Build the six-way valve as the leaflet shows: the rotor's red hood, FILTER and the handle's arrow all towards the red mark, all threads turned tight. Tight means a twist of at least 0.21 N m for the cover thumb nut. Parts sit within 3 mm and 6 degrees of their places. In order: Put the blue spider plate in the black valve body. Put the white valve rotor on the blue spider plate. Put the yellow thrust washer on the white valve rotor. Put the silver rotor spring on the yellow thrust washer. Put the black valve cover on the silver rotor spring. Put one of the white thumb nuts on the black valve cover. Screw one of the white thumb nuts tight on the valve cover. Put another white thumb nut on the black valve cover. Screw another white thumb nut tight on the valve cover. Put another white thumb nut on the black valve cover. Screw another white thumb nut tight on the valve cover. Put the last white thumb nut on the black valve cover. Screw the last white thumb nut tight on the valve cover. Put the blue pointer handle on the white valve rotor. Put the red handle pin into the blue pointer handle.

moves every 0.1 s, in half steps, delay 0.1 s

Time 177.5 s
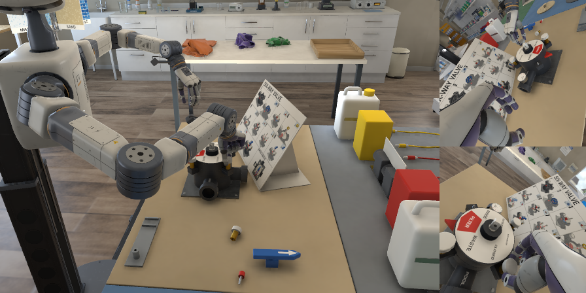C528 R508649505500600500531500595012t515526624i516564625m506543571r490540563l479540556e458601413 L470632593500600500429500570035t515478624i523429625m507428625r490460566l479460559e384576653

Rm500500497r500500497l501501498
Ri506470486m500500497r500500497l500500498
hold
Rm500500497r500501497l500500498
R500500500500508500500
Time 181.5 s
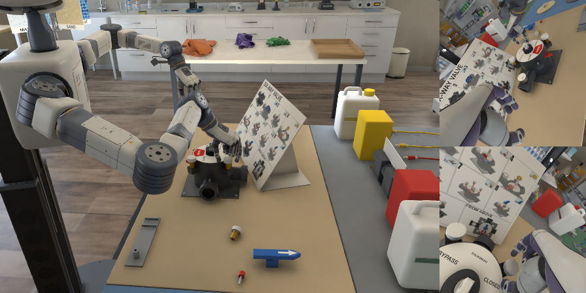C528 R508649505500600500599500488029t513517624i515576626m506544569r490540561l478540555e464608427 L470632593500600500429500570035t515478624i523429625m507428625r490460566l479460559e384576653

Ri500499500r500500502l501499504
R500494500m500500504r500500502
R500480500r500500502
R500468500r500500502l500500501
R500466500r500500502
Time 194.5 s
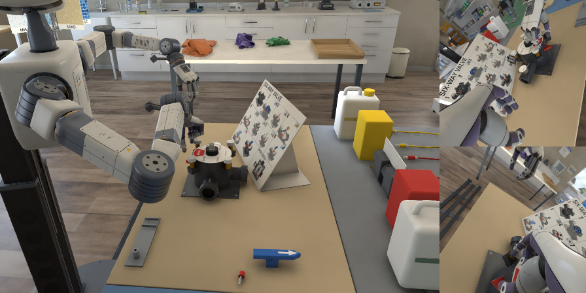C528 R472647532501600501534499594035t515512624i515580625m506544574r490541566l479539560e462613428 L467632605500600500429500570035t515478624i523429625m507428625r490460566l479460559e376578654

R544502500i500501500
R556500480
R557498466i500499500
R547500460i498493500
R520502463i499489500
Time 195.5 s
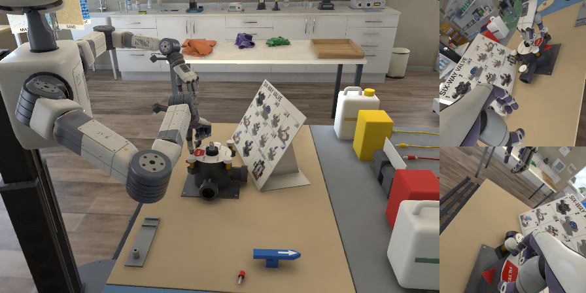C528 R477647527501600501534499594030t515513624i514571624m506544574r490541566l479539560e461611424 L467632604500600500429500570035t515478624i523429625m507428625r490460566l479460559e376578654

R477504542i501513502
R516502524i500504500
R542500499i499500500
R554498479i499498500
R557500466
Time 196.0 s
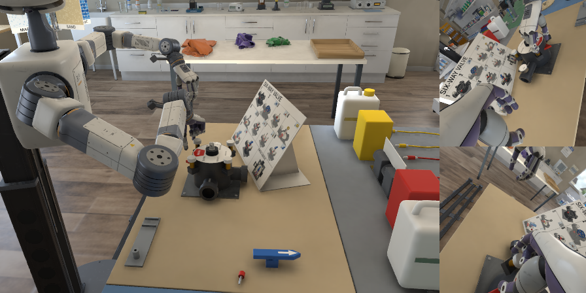C528 R477648533500600501533499594037t515512624i516585626m506544575r490541566l479539560e463611428 L467632605500600500429500570035t515478624i523429625m507428625r490460566l479460559e376578655

R547500460i498493500
R520502463i499489500
R487500478i500496500
R459500499i501500500
R445500519
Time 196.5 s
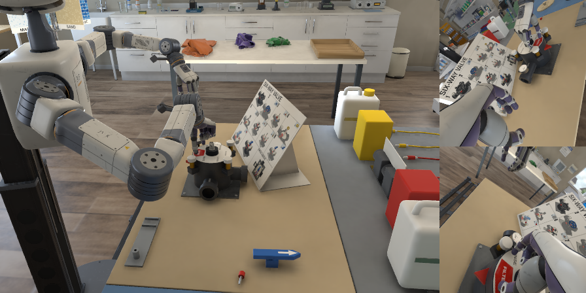C528 R482648526500600501533499594035t515512624i515580626m506544575r490541566l479539560e461611422 L467632605500600500429500570035t515478624i523429625m507428625r490460566l479460559e376578654

R440502534i501502500
R445502546i502508501
R475502543i501514501
R514502524i500505500
R544502500i499500500 L503500499
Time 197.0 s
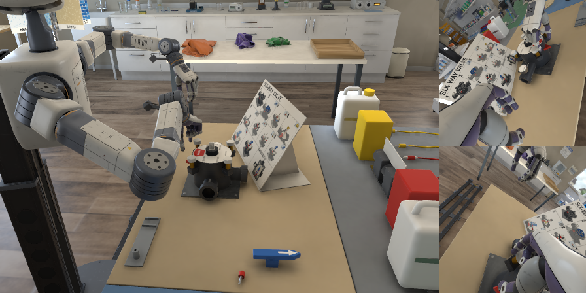C528 R472648534501600500533499594036t515513625i516583626m506544575r490541566l479539560e463613429 L467632606500600500428500570035t515478624i523429625m507428625r490460566l479460559e376578655

R556500480
R555498465
R545500459i499492500
R519502465i500490500
R486502480i500497500
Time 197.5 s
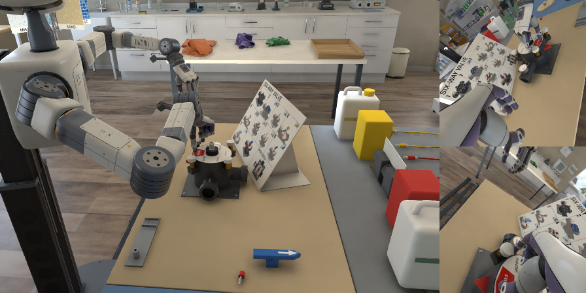C528 R484648528500600500533500594036t515512624i515582626m506544575r490541566l479539560e461611424 L467632605500600500429500570035t515478624i523429625m507428625r490460566l479460559e376578654

R459500499
R445500519i500501500e504502509
R437500535
R443500545i502508500
R474502545i501513501
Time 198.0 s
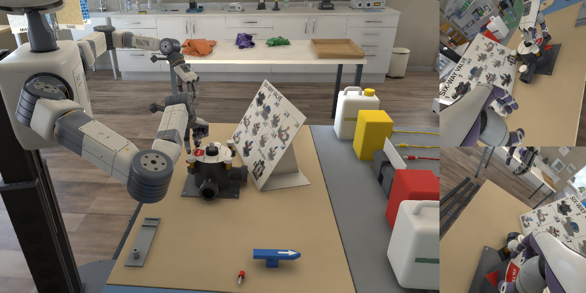C528 R473648529501600501534499594032t515513624i515574625m506544574r490541566l479539560e462612426 L467632604500600500429500570035t515478624i523429625m507428625r490460566l479460559e376578654

R515502525i500505500
R544502500i499500500
R545500487
hold
R510500494i499494500
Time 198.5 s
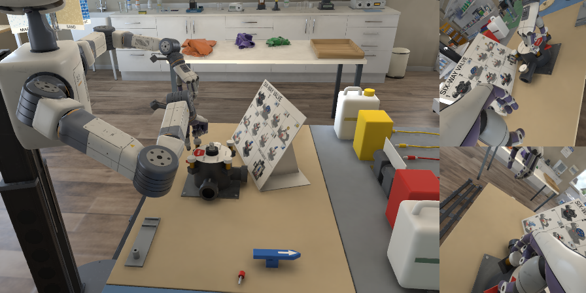C528 R478648533500600501533499594039t515512624i516588625m506544575r490541566l479539560e463612428 L467632605500600500429500570035t515478624i523429625m507428625r490460566l479460559e376578655

Ri499491500
R503500495i499490500
Ri499490500
Ri499489500
Ri500487499
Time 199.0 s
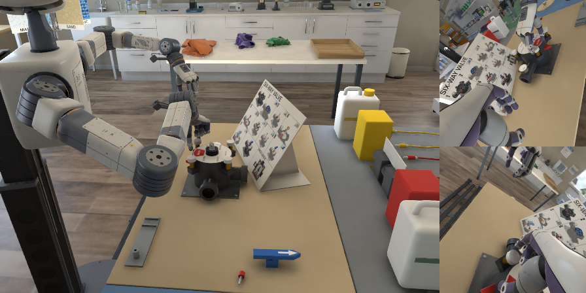C528 R479648533500600501533499594038t515512624i515587625m506544575r490541566l479539560e463612428 L467632605500600500429500570035t515478624i523429625m507428625r490460566l479460559e376578655

hold
Ri500486499
Ri500485499
R512500484i500485499
R533500468i500484499
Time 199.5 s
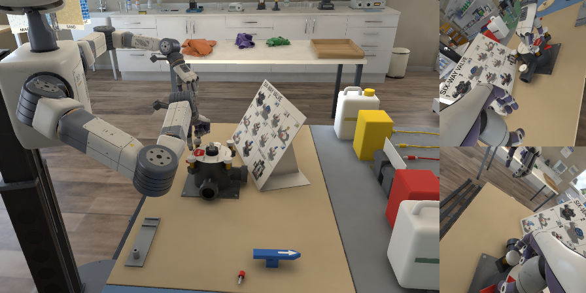C528 R479648533500600501533499595038t515512624i515586625m506544575r490541566l479539560e463612428 L467632606500600500429500570035t515478624i523429625m507428625r490460566l479460559e376578655

R537500457i500483499
R514500460i501484499
R484500479i501500500
R460500502i500508501
R447500520i500510501
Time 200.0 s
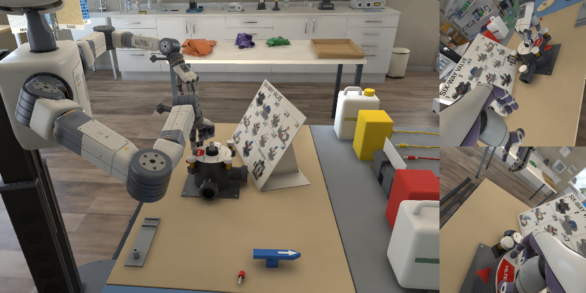C528 R480648526501600501533499594031t515513625i515573625m506544574r490541566l479539560e461611422 L467632605500600500429500570035t515478624i523429625m507428625r490460566l479460559e376578654

R441502533i500508501
R450502542i501513501
R478504541i500515501
R514502524i500504500
R542500499i500499500
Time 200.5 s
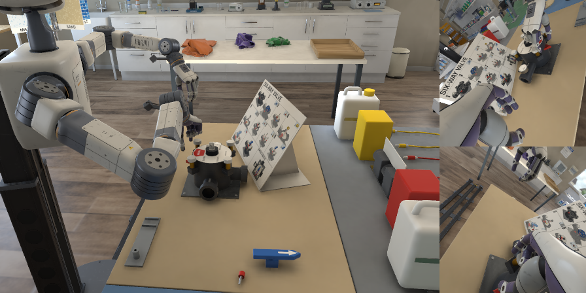C528 R473648534501600500533500594037t515513624i515584625m506544575r490541566l479539560e463613429 L467632606500600500429500570035t515478624i523429625m507428625r490460566l479460559e376578655

R556498480
R557498466
R547500460i498493500
R521502461i499490500
R487502478e492492479
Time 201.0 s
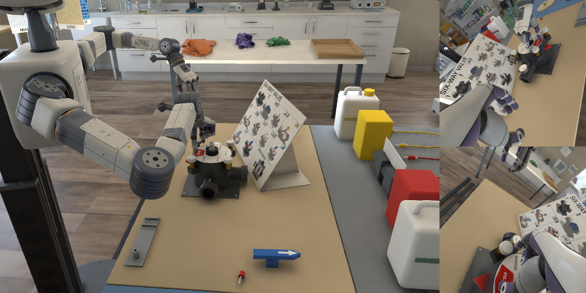C528 R484648527500600500533499594035t515512624i515581625m506544575r490541566l479539560e461611424 L467632605500600500429500570035t515478624i523429625m507428625r490460566l479460559e376578655

R459500499i500499500
R444500520i500501500
R438502533i501502500
R443502545i502508501
R476502544i501514501
